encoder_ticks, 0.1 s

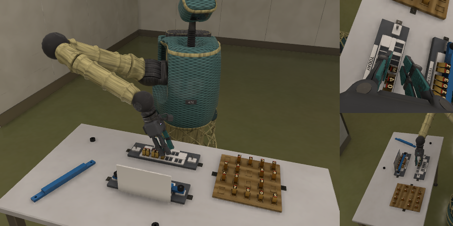R joints 136 54 45 130 112 45 -12, 587 -143 949, 14 41 -90, 95 -31 0, 31. Torso joints 542. Base. Camera 1622 -180 1703, -87 4 -49, 3 100 2
3598,2660,2558,3527,3324,2564,1913,31,542,0,0,2048

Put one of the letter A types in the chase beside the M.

3607,2662,2581,3516,3363,2592,1878,31,542,0,0,2048
